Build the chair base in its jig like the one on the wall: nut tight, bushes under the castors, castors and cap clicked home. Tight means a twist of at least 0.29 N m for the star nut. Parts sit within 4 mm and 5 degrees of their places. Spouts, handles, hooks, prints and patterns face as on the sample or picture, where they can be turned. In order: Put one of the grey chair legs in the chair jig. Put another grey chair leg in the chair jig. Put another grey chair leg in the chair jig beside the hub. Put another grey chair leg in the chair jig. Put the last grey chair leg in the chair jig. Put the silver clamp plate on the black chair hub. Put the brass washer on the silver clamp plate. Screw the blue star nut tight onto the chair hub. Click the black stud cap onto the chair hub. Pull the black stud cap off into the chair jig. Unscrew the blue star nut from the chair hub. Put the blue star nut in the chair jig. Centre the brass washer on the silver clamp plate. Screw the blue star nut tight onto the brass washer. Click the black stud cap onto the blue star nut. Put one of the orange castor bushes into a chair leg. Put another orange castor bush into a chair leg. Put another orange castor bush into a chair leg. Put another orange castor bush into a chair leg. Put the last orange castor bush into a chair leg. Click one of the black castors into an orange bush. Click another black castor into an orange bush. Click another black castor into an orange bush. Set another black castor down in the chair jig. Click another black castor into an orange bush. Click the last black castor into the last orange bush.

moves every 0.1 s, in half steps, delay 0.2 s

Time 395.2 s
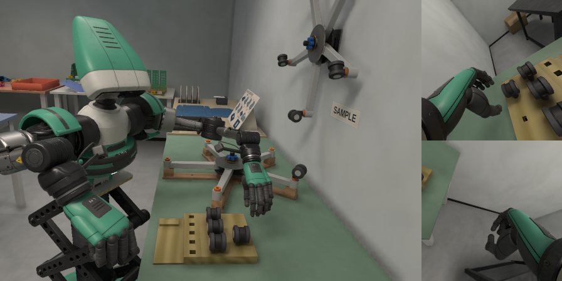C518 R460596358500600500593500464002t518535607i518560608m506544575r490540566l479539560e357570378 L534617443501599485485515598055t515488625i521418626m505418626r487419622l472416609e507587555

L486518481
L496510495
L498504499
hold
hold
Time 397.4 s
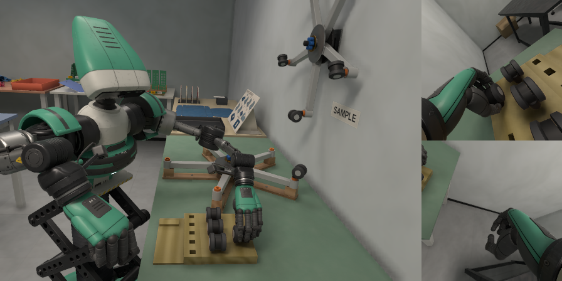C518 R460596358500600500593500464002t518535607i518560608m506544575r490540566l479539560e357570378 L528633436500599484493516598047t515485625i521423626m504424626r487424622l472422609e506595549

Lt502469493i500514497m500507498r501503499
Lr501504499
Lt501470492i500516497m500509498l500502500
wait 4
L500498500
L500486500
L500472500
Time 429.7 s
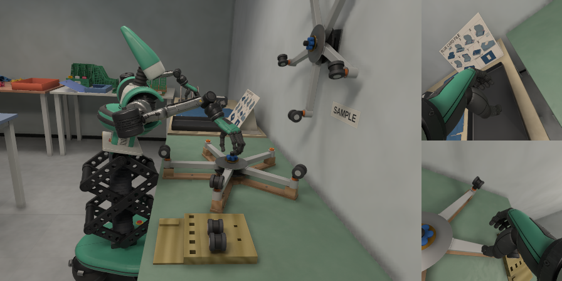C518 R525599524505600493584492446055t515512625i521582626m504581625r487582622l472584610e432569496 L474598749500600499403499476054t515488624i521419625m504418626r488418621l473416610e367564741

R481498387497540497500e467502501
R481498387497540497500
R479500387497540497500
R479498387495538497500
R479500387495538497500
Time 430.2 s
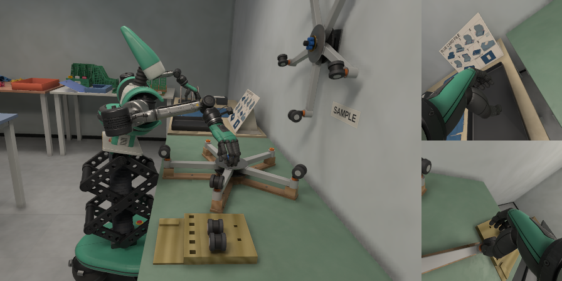C518 R520599495505599489559489420055t515512625i521582626m504581625r487582622l472584610e422568496 L474598749500600499403499476054t515488624i521419625m504418626r488418621l473416610e367565741

R481500385497538497500e500500500
R481502385497538497500e504504499
R481508387497536497500
R482518391497536497500
R483542401497532497500
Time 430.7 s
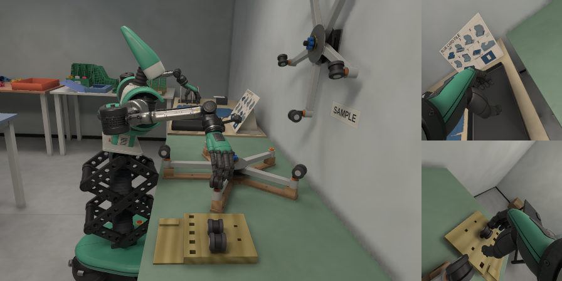C518 R514599465503599486529485406055t515512625i521582626m504581625r487582622l472584610e421567497 L474598749500600499403499476054t515488624i521418625m504418626r488418621l473416610e367564741

R486564417497526497500
R492576444498516499500
R495574470498508499500
R499558490
R499538498
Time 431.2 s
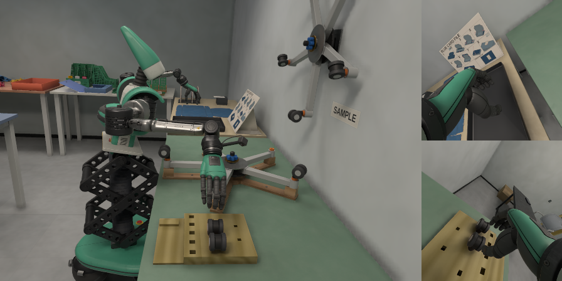C518 R511611445502599484508484402055t515512625i521582626m504581625r487582622l472584610e424567496 L474598749500600499403499476054t515488624i521418625m504418626r488418621l473416610e367564741

R501518502500500500500
R501506502
hold
hold
hold
R500512500
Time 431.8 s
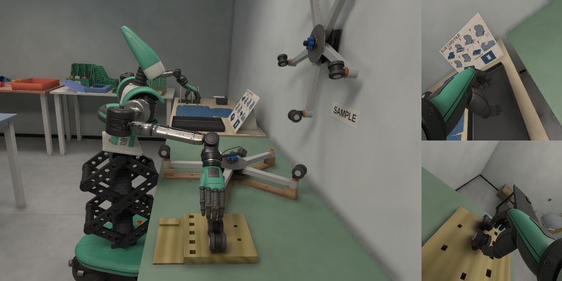C518 R511620443502599483506483402055t515512625i521582626m504581625r487582622l472584610e425568496 L474598749500600499403499476054t515488624i521418625m504418626r488418621l473416610e367564741

R501528498502502499500e506510498
R501544496504502501500e510512499
R501550496e510512499
R499544498e510506499
R502526499
R500512500
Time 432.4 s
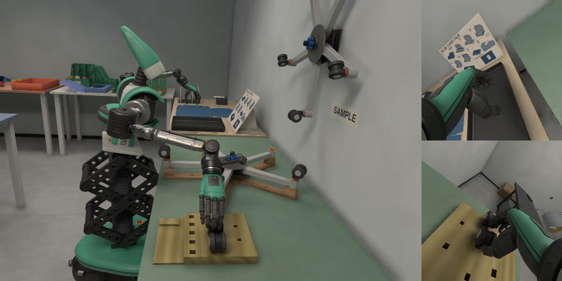C518 R510628443501599485506485401055t515512625i521582626m504581625r487582622l472584610e427570496 L474598749500600499403499476054t515488624i521419625m504418626r488418621l473416610e367565741

hold
R500500500
hold
Rt500503500i500497500m500498501r500497500l500498500
Rt500505500i500495500m500496501r500495500l500496500
Rm500495500r500495500
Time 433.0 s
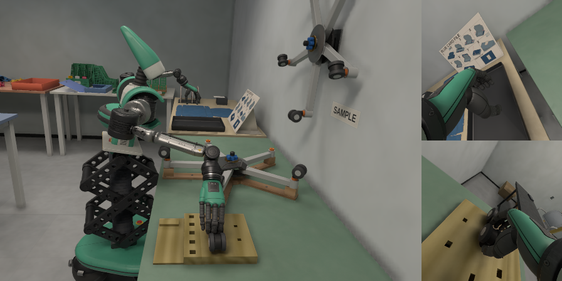C518 R511631443502599485506485401055t515512625i521582626m504581625r487582622l472584610e428570496 L474598749500600499403499476054t515488624i521418625m504418626r488418621l473416610e367564741

Rt500505500i500494500m500494500r500495500l500497500
Rt500499500i500494500m500499500r500495500l500496500
Rt500505499i500497499m500499499r500495500l501493500
Rt501517497i500493498m500497499
Rt502529493i500489497m501493498
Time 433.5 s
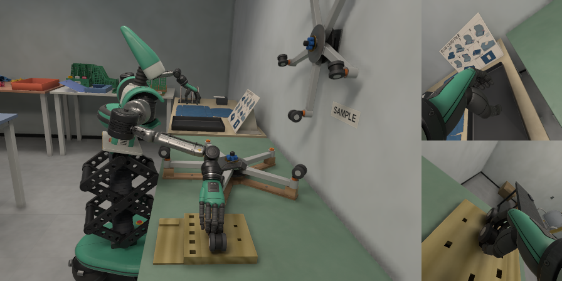C518 R511631443502599485506485401047t515514625i521576626m504577626r487575622l472578610e428570496 L474598749500600499403499476054t515488624i521419625m504418626r488418621l473416610e367564741

Rt502530493i500486497m501492498r501496499
Rt502529493i500486498m500489498l500499500
Rl500498500
Ri500487497
Rt501529492m500489497
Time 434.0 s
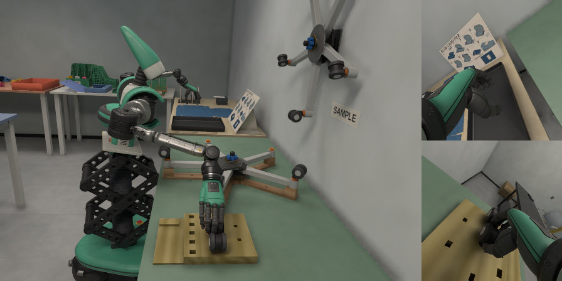C518 R511631443502599486506485401042t516518624i521573625m505577625r487573622l473573610e428570496 L474598749500600499403499476054t515488624i521419625m504418626r488418621l473416610e367564741

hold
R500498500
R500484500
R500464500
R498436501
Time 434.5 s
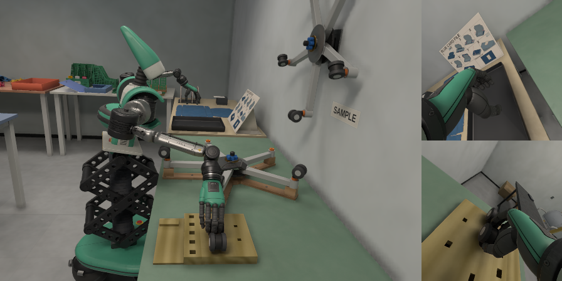C518 R511631443502599486506485401042t516518624i521573625m504577626r487573622l473571610e428570496 L474598749500600499403499476054t515488624i521419625m504418626r488418621l473416610e367564741

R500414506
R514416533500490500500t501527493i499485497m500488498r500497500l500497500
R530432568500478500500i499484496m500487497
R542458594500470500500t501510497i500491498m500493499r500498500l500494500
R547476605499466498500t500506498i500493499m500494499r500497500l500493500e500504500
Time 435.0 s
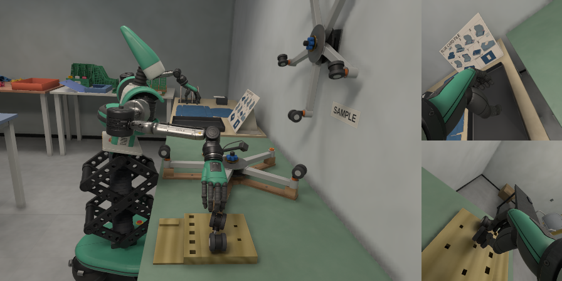C518 R513614447502599486510485402004t517544618i520559622m504566623r488568621l473570610e425568496 L474597749500600499403499476054t515488624i521419625m504418626r488418621l473416610e367564741

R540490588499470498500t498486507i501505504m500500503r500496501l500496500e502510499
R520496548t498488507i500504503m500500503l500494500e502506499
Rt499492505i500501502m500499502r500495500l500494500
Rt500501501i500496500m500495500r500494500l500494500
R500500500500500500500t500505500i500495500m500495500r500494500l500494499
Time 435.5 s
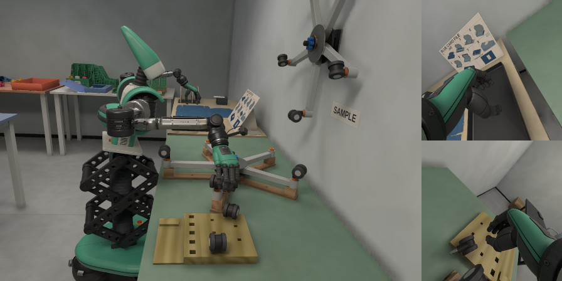C518 R522609466506599485530484406009t515537623i521560625m504562625r488564622l473562610e425569496 L474598749500600499403499476054t515488624i521419625m504418626r488418621l473416610e367564741

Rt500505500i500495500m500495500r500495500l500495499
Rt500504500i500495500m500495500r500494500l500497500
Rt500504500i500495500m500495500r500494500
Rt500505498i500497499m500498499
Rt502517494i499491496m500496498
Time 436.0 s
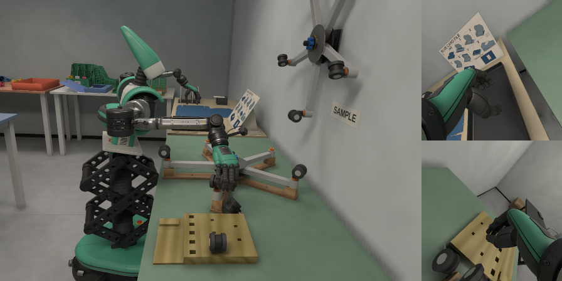C518 R522609466506599485530484406000t515541624i521553626m504554626r488554622l472553609e425568496 L474598749500600499403499476054t515488624i521418625m504418626r488418621l473416610e367564741

Rt502519492i499489495m500496497 L500498500
Rt501509497i500494498m500498499
Rt501502500i500496499m500500501
R500490500t501498500i500499500m500502501r500502500l500502500
R500474500500498500500t500487502i500511502m500513502r499512501l498511502
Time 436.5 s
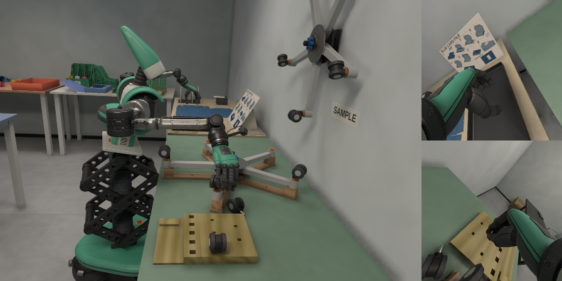C518 R522609466506599485530484406000t514545623i521553626m504552624r488551622l472553609e425568496 L474597749500600499403499476054t515488624i521418625m504418626r488418621l473416610e367564741

R501460504501492502500t500472501i501523501m500526501r500522501l498523502
R503452510502478506500t500469500i500524500m500527500r500524500l500526500
R505458517504468507500i500520498m500518499l501519498
R508474519504462507500i499511498r500512499l502511498
R508488519505460509500
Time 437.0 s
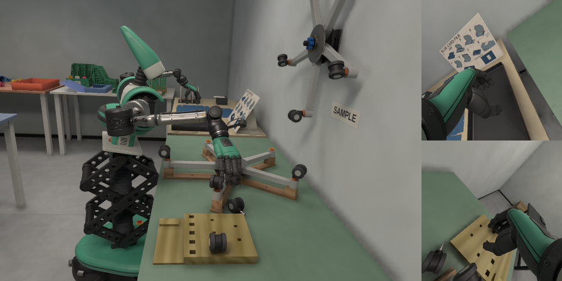C518 R522601468505599487540486409046t515516625i522576627m504579626r487575623l471578611e425568496 L474597749500600499403499476054t515488624i521419625m504418626r488418621l473416610e367564741

R509496518505460509500
R509498518505460509500
R507500517504460507500
R507500517506460507500e496512499
R507500517507460508500
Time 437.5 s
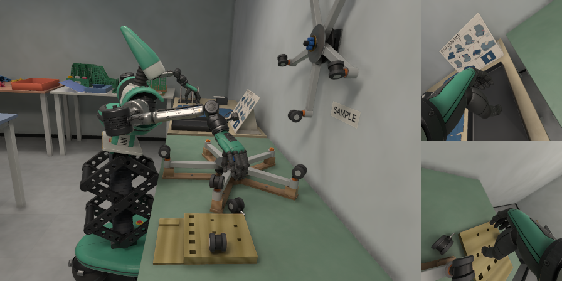C518 R524599473501600492570494428059t514510624i521584625m504583626r487584622l472586610e423568496 L474597749500600499403499476054t515488624i521419625m504418626r488418621l473416610e367564741

R509500516505460509500
R507500517505460509500
R508498519505460509500
R507498517504460507500
R507500517504460507500
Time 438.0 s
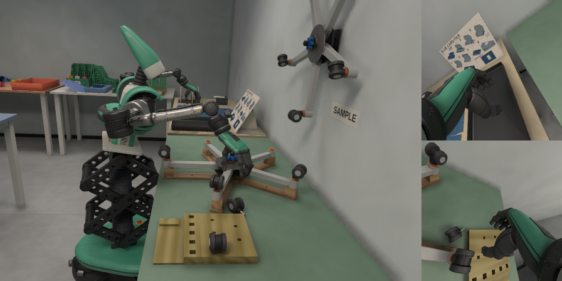C518 R526599477495600496590503457059t514510624i521584625m504583626r487584622l472586610e424570496 L474597749500600499403499476054t515488624i521419625m504418626r488418621l473416610e367564741

R507500517505460509500
R509500516505460509500
R509500516505460509500
R508500519505460509500
R508500519505460509500e538510501
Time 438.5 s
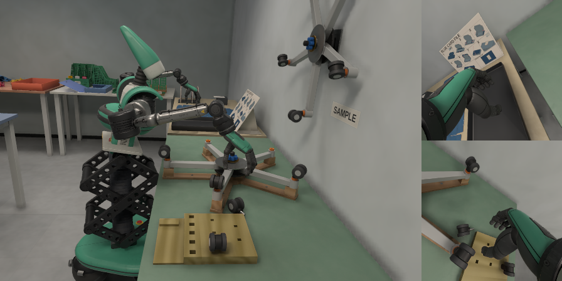C518 R528599481489599497599511491059t514510624i521584625m504583626r487584622l472586610e429570496 L474597749500600499403499476054t515488624i521419625m504418626r488418621l473416610e367564741

R508500519505460509500e538508503
R508500519505460509500
R508506521505460509500
R508520521505460509500
R508548519504464507500
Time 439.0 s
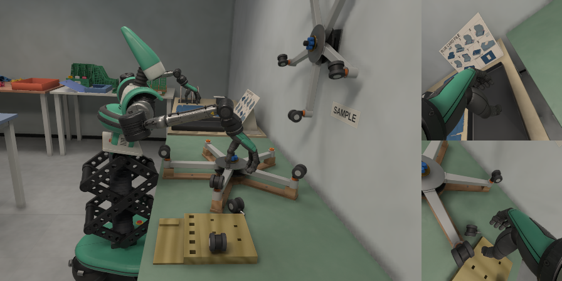C518 R529600486482598496594519527059t514510624i521584625m504583626r487584622l472586610e438571496 L474597749500600499403499476054t515488624i521418625m504418626r488418621l473416610e367565741

R506580515504470505500
R505600511504478505500
R502600506
R501580502500496500500
R498554501
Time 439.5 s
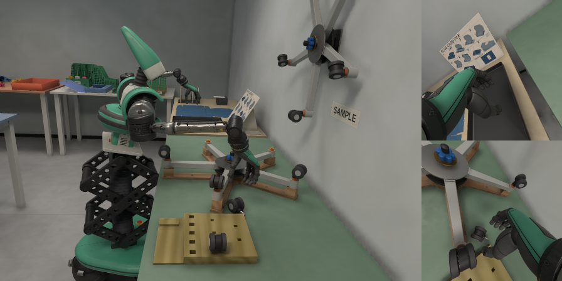C518 R531617490477597494582523552059t514510624i521584625m504583626r487584622l472586610e444572497 L474597749500600499403499476054t515488624i521419625m504418626r488418621l473416610e367565741

R500530500
hold
hold
hold
hold
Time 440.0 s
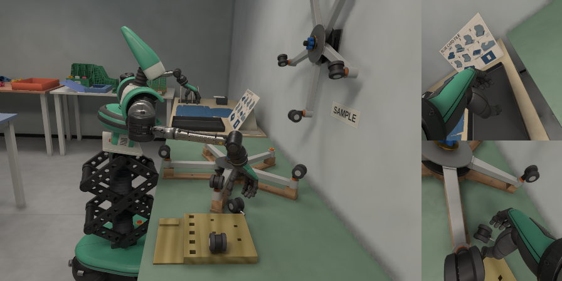C518 R531627490478597493582522553059t514510624i521584625m504583626r487584622l472586610e444572497 L474597749500600499403499476054t515488624i521419625m504418626r488418621l473416610e367565741

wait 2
R498508501502500501500
R499520502
R501532502504498501500
R501536504504496501500
R499538504504496501500
R499538504504496501500
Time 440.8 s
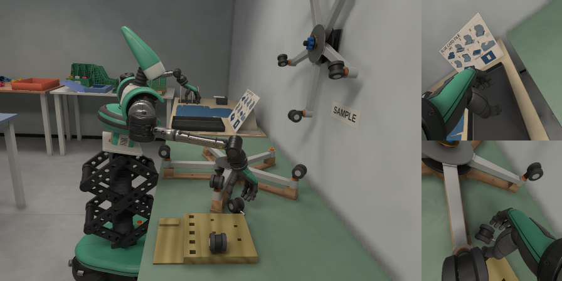C518 R531631491477597495582522553059t514510624i521584625m504583626r487584622l472586610e444572497 L474597749500600499403499476054t515488624i521419625m504418626r488418621l473416610e367565741

R499530504504496501500
R501520502
R500510500
hold
hold
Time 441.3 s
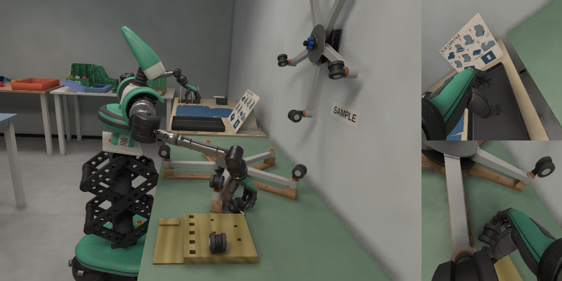C518 R531639492476597498580521557059t514510624i521584625m504583626r487584622l472586610e447573498 L474597749500600499403499476054t515488624i521419625m504418626r488418621l473416610e367565741

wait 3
R499498502
hold
hold
R500500500
hold
Rt501504500i500497500m500497500r500497500l500498500
Rt501507500i500495500m500495500r500495500l500496500
Rt500506500i500495500m500495500r500495500
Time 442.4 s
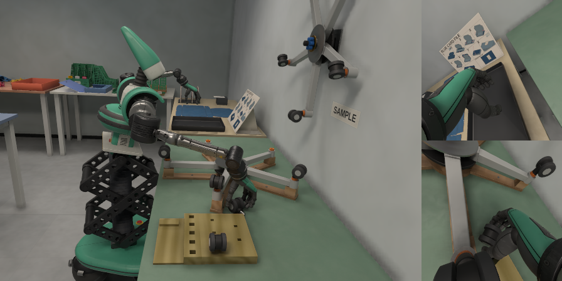C518 R531639492476597498580521557059t514510624i521584625m504583626r487584622l472586610e447573498 L474597749500600499403499476054t515488624i521419625m504418626r488418621l473416610e367565741

Rt500505500i500495500m500494500r500495500l500497500
Rt500504500i500495500m500494500r500495500l500497500
Ri500495500m500498500r500495500l500497500
Rt500499500i500499500m500500499r500494500l500497500
Rt500508499i500498500m500497499l500493500
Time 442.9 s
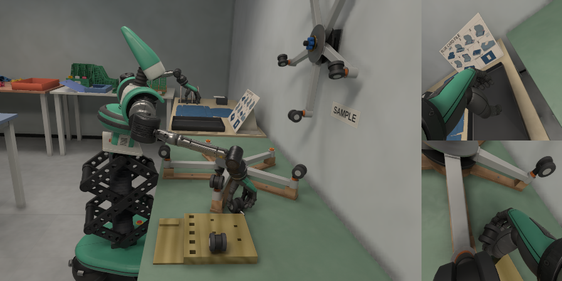C518 R531639492476597498580521557045t515516624i521577625m504576626r487576622l472580610e447573498 L474597749500600499403499476054t515488624i521419625m504418626r488418621l473416610e367565741

Rt501517497i500494499m500495499r500498499
Rt501524495i500490498m500494498r500497499
hold
Ri500488498m501492498l500498500
hold
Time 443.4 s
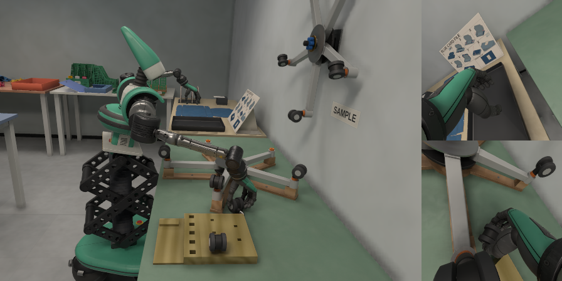C518 R531639492476597498580521557042t516518624i521575625m504575625r487573622l472572610e447573498 L474597749500600499403499476054t515488624i521418625m504418626r488418621l473416610e367565741

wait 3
R500496500
R500484500
R502472499501502502500
R515470500501512502500
R529478500500520500500
R537488499500526500500
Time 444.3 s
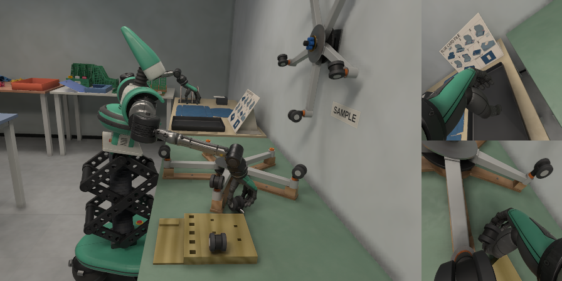C518 R531637492476597498580521556042t516518624i521575625m504575625r487573622l472571610e446573498 L474597749500600499403499476054t515488624i521418625m504418626r488418621l473416610e367565741

R539496499500530500500
R539500499500530500500
R537500499499530498500
R537498499499528498500
R537498499500528500500
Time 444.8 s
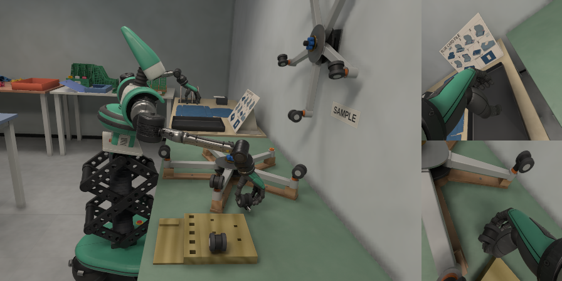C518 R540634492476597504590521537042t516518624i521575625m504575625r487573622l472571610e451573499 L474597749500600499403499476054t515488624i521418625m504418626r488418621l473416610e367565741

R539498499500530500500t499522496i499489498r501496499
R537500499500530500500
R531512499498524499500
R520522498498516499500
R510526499500508500500
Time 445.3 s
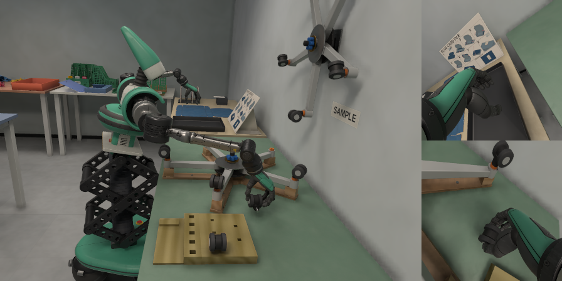C518 R550634492478597510597521513042t515518624i521575625m504575625r487573622l472571610e457573501 L474597749500600499403499476054t515488624i521418625m504418626r488418621l473416610e367565741

R504522499
R500514500
hold
hold
Rt500511498i500494499m500496499r500498500
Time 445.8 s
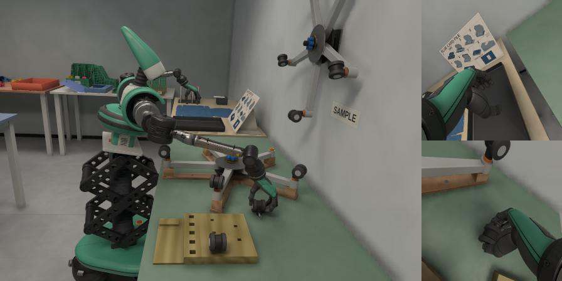C518 R553639492479597512598521505042t515518624i521575625m504575625r487573622l472571610e460574502 L474597749500600499403499476054t515488624i521419625m504418626r488418621l473416610e367565741

Rt500499500i500499500m500499500r500499500
Ri500501500m500501500r500501500l500501500
Rt500499500i500502500m500502500r500502500l500502500
Rt500499500i500503500m500503500r500503500l500503500
Rt500498500i500503500m500503500r500503500l500504500
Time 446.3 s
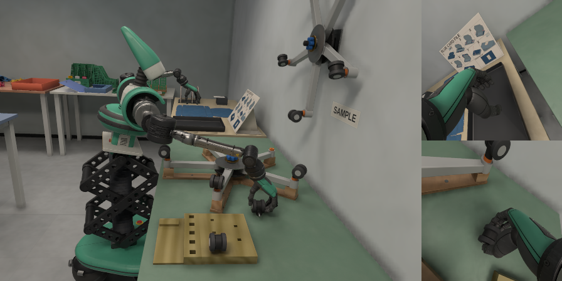C518 R553640491479597512598521505045t515515625i521575625m504575625r487573622l472571610e460574502 L474597749500600499403499476054t515488624i521419625m504418626r488418621l473416610e367565741

Rt500495500i500505500m500505500r500508500l500510500
Rt500496500l500511500
Rt500498500m500503500
hold
hold
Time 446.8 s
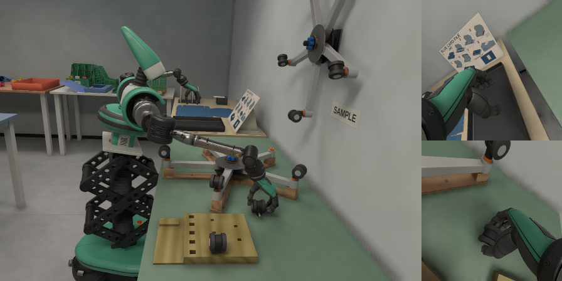C518 R553640491479597512598521505055t515511625i521581625m504581625r487581622l472582610e460574502 L474597749500600499403499476054t515488624i521419625m504418626r488418621l473416610e367565741

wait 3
R500492500
R500476500
R496450495499504498500
R489422484498510499500
R478414469495520497500
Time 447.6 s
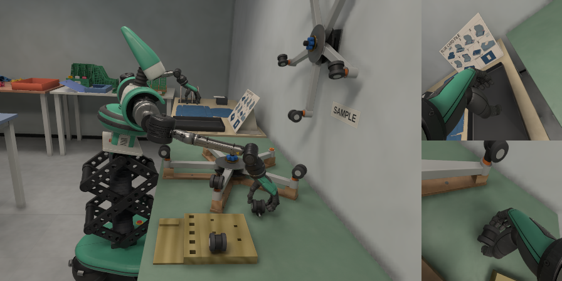C518 R553636491479597512598521505056t515511625i521582625m504582625r487583622l472585610e460574502 L474597749500600499403499476054t515488624i521418625m504418626r488418621l473416610e367565741

R470430455493528496500
R462456442491536496500e451498483
R464478440490538495500e452502485
R464490442492538494500e455500488
R465494444492538494500e454498491
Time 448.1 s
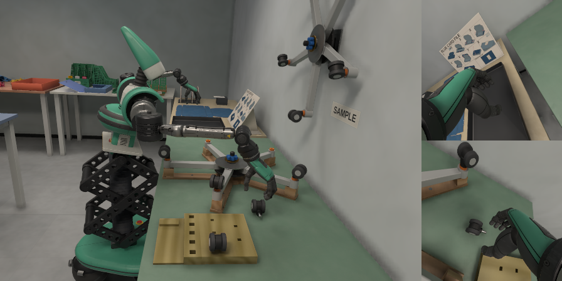C518 R547621483484598510597518485056t515511625i521582625m504582625r487583622l472585610e450572499 L474597749500600499403499476054t515488624i521419625m504418626r488418621l473416610e367565741

R463498444491538496500
R466494447490538495500
R465498446490538495500
R466496447490538495500
R466496447491538496500
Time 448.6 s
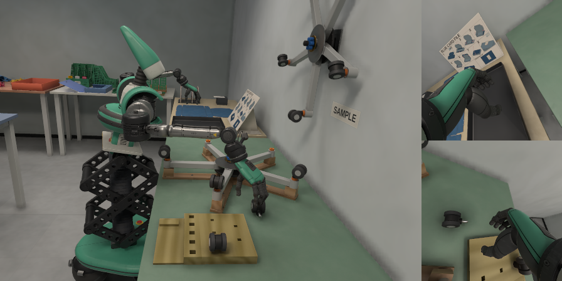C518 R537619467493600506586509449056t515511625i521582625m504582625r487583622l472585610e439572496 L474597749500600499403499476054t515488624i521419625m504418626r488418621l473416610e367564741

R466496447491538496500
R466496447490538495500
R465496446490538495500
R465496446490538495500
R465496446490538495500
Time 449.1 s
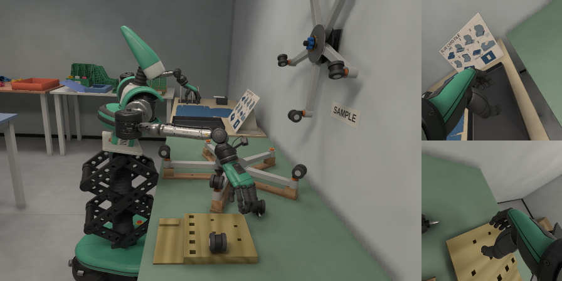C518 R530618454498600500566501425056t515511625i521582625m504582625r487583622l472585610e433570496 L474597749500600499403499476054t515488624i521418625m504418626r488418621l473416610e367564741

R465496446490538495500e494502500
R465496446490538495500
R465498446492538494500
R465498444491538496500
R465502446491536496500
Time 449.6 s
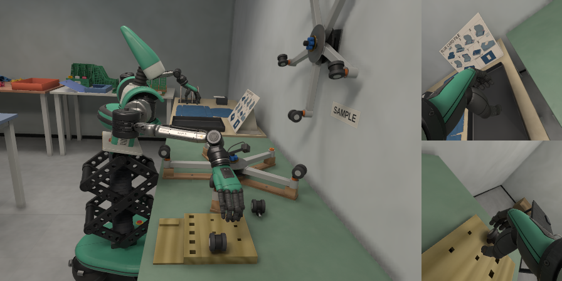C518 R521617440502600492537492408056t515511625i521582625m504582625r487583622l472585610e430569496 L474597749500600499403499476054t515488624i521419625m504418626r488418621l473416610e367564741

R469506453493530496500
R477512463495522497500
R487516477496514499500
R495514489498508499500
hold
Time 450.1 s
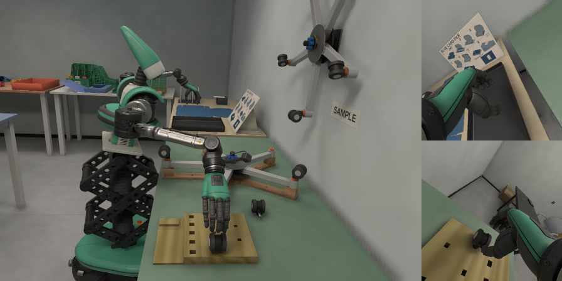C518 R512618427502599485508485402056t515511625i521582625m504582625r487583622l472585610e432569496 L474597749500600499403499476054t515488624i521419625m504418626r488418621l473416610e367564741

hold
hold
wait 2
R499512498501498502500t500502500i500499500m500499500r500499500l501499500
R499526496
R499542496502498501500
